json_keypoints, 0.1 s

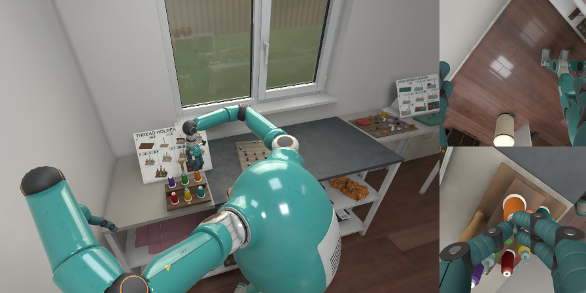R 479 -99 162, 0 0 -100, -100 5 0, 0, tips 0 -7 145, 12 8 147, -12 8 147. L 315 484 358, 0 0 -100, 0 -100 0, 126, tips 0 75 145, 12 -74 147, -12 -74 147. Base. Camera -195 528 892, 52 -65 -56, -80 -60 -6
{"right": {"points": [479.5, -99.1, 282.0, 489.2, -99.2, 162.0, 469.2, -98.2, 162.0], "thumb": [0.0, -6.9, 144.8], "index": [11.5, 8.0, 147.0], "middle": [-11.5, 8.4, 146.9]}, "left": {"points": [315.2, 484.0, 478.2, 315.3, 410.8, 358.3, 315.3, 556.9, 358.2], "thumb": [0.0, 75.1, 145.5], "index": [11.5, -74.1, 146.5], "middle": [-11.5, -74.1, 146.5]}, "base": [0.0, 0.0, 0.000]}

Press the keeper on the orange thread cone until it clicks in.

{"right": {"points": [480.2, -98.9, 280.5, 490.2, -99.1, 160.5, 470.2, -98.0, 160.5], "thumb": [0.0, 5.1, 138.5], "index": [11.5, -3.1, 141.3], "middle": [-11.5, -2.7, 142.0]}, "left": {"points": [315.4, 484.0, 478.2, 315.5, 410.8, 358.3, 315.5, 556.9, 358.1]}, "base": [-0.1, -0.1, 0.000]}
